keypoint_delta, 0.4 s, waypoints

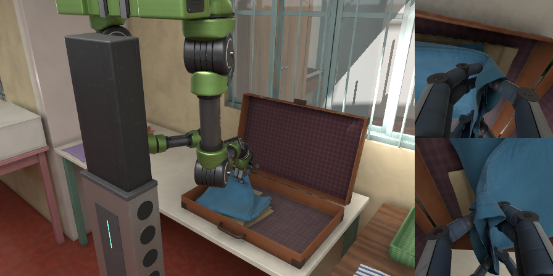R 150 808 1403, 1 98 18, -70 14 -70, 0, tips 0 -8 141, 12 8 144, -12 8 144. L 59 809 1481, 17 98 4, 59 -14 80, 0, tips 0 4 140, 12 -10 144, -12 -9 144. Base. Camera 1699, -1 39 92, 100 2 0

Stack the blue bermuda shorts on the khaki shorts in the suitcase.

R512523515504497506504499506t500522487i500481490m500481491 L514523516504497504504499504t500479487i500518491m500519491 B500500500
